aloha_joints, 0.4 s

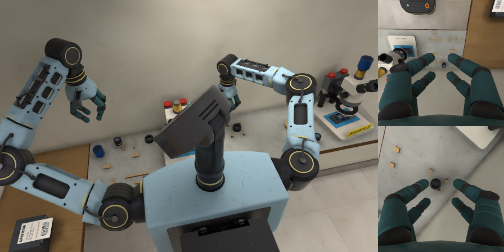R joints 102 32 -107 73 103 -82 4, 571 -192 1033, 0 1 -100, 83 55 0, 38, tips 19 -27 131, 19 27 131, -19 27 131, -19 -27 131. L joints 146 61 -109 100 123 -115 -48, 384 303 1294, 0 0 -100, -1 100 0, 20, tips 18 18 131, 19 -18 131, -19 -18 131, -19 18 131. Torso joints 758. Base. Camera -284 71 1875, 68 -7 -73, -18 -98 -8
[2.556, 1.065, -1.907, 1.740, 2.139, -2.013, -0.838, 0.18, 0.018, 0.018, 0.131, 0.019, -0.018, 0.131, -0.019, -0.018, 0.131, -0.019, 0.018, 0.131, 1.776, 0.561, -1.874, 1.267, 1.799, -1.434, 0.077, 0.34, 0.019, -0.027, 0.131, 0.019, 0.027, 0.131, -0.019, 0.027, 0.131, -0.019, -0.027, 0.131, 0.758, 0.000, 0.000, 0.000]

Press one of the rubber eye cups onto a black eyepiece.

[2.556, 1.065, -1.908, 1.740, 2.139, -2.013, -0.839, 0.18, 0.018, 0.018, 0.131, 0.019, -0.018, 0.131, -0.019, -0.018, 0.131, -0.019, 0.018, 0.132, 1.602, 0.598, -1.913, 1.134, 1.738, -1.283, -0.256, 0.34, 0.019, -0.027, 0.131, 0.019, 0.027, 0.131, -0.019, 0.027, 0.131, -0.019, -0.027, 0.131, 0.758, 0.000, 0.000, 0.000]
